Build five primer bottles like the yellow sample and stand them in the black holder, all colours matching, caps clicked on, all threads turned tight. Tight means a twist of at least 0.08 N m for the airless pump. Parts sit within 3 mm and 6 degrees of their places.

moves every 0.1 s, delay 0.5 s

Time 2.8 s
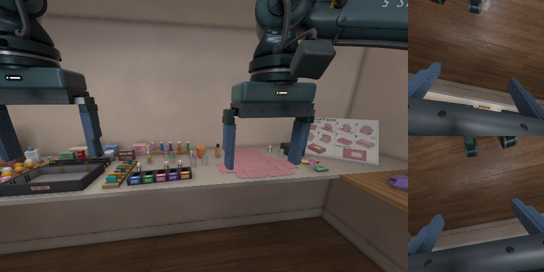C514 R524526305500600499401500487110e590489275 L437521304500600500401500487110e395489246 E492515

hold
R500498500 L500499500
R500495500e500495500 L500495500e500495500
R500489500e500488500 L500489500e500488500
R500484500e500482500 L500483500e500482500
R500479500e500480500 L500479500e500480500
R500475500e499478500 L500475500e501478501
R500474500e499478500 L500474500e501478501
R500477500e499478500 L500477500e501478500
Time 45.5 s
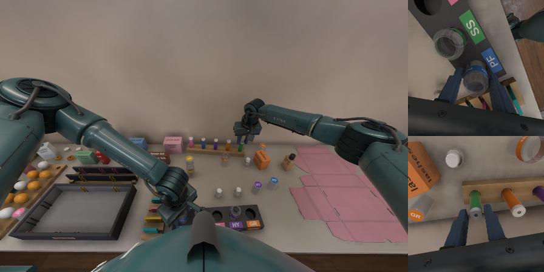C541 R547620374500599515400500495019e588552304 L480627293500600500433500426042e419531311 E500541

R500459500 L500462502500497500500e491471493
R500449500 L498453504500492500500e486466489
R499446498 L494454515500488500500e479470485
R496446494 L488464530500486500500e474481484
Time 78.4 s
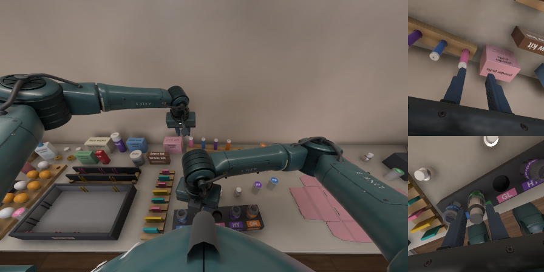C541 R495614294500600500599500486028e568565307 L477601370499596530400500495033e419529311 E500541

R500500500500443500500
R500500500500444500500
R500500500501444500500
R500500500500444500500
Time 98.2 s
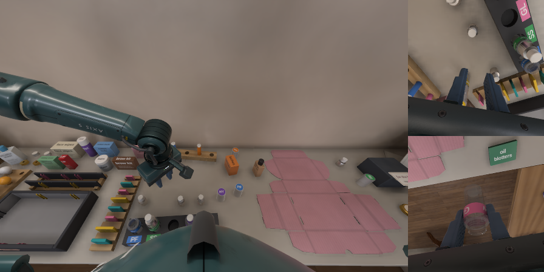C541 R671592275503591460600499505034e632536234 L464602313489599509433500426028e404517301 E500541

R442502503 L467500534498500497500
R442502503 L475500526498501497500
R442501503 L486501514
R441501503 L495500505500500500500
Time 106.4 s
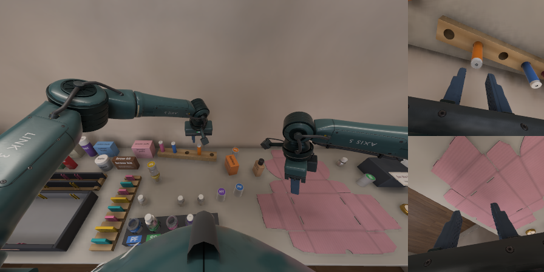C541 R578602308531593483548500588048e623539272 L494612370498596530400500495033e437533314 E500541

R557499513500484500500
R556500513500484500500
R556500513500484501500
R556500513500484501500
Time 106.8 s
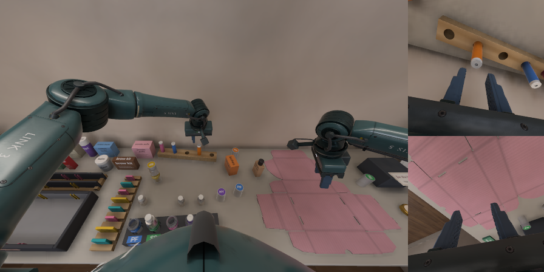C541 R602602313533594490528500596048e629539257 L494612370498596529400500495033e437533314 E500541

R557500513500484500500
R555500513500485500500
R555501513500486501500
R555504513500486501500
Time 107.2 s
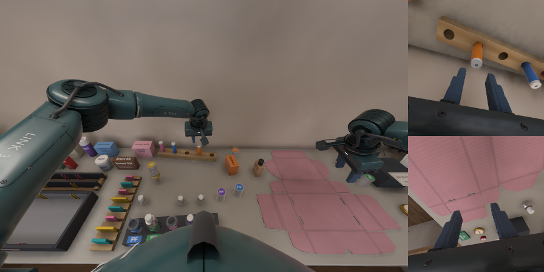C541 R626602318533594498505500600048e631539248 L494612370498596529400500495033e437533314 E500541

R553510513500484500500
R547518512500482500500
R534528510500481501500
R520536507500482501500
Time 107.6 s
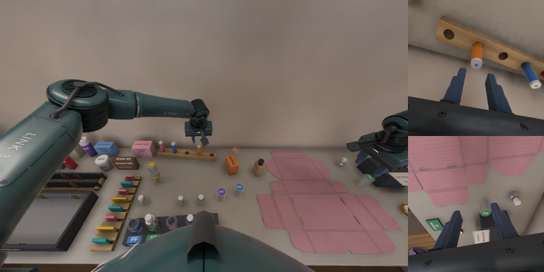C541 R650602323531595505484501599048e631540247 L494612370498596529400500495033e437533314 E500541

R507537505500487500500
R501533502500492500500
R499521501e498504507
Re499499503
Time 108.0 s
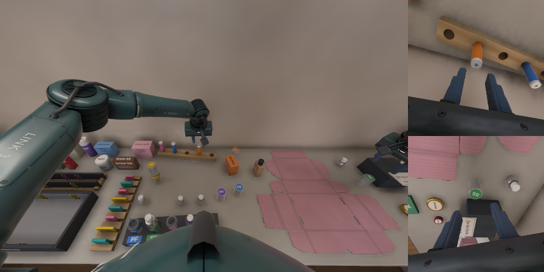C541 R672608327528595511461501592048e630541253 L494612370498596529400500495033e437533314 E500541

hold
hold
hold
hold
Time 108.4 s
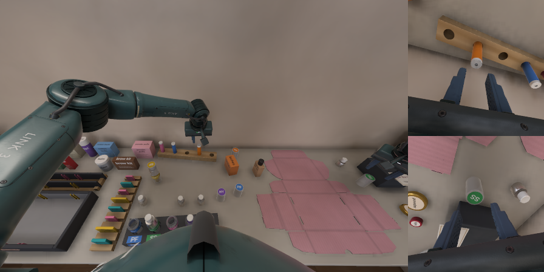C541 R675622328525596515446501584048e629545258 L494612370498596529400500495033e437533314 E500541

L501511499
L502520499
L502521499
L501512500
L500506499
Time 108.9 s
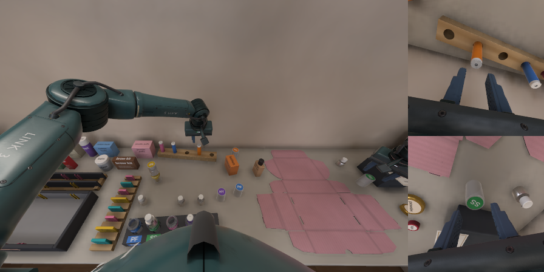C541 R675622329525596515446500584048e629544258 L494612370498596529400500495033e437533314 E500541

L500502500
hold
L500500500500500500483
hold
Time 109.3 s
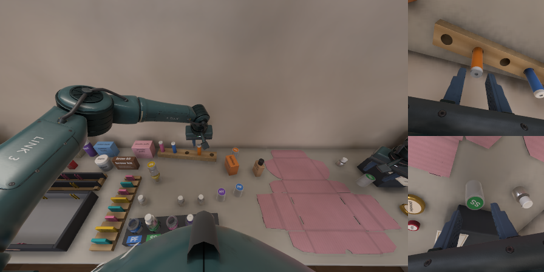C541 R675623329525596515446500584048e629544258 L494619370498596529400500495033e438537314 E500541

hold
hold
hold
hold
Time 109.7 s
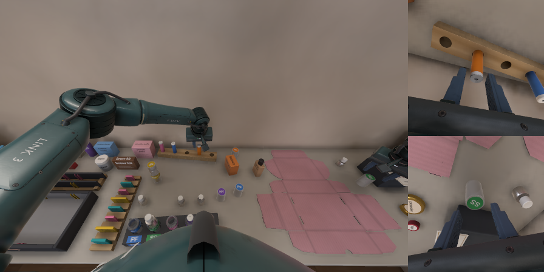C541 R675622329525596515446500584048e629544258 L494620370498596529400500495033e438537314 E500541

L500492500500500500496
L500477500
L500461500
L501451500
L500446499500498500500
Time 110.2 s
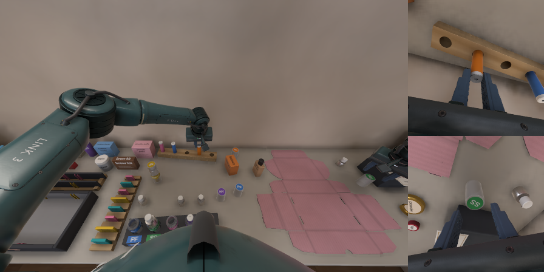C541 R675622329525596515446500584048e629544258 L494620370498596529400500495019e438537314 E500541

L500445495500495499500
L502453484500492499500e495468493
L504463468500490500500
L506476454500490500500
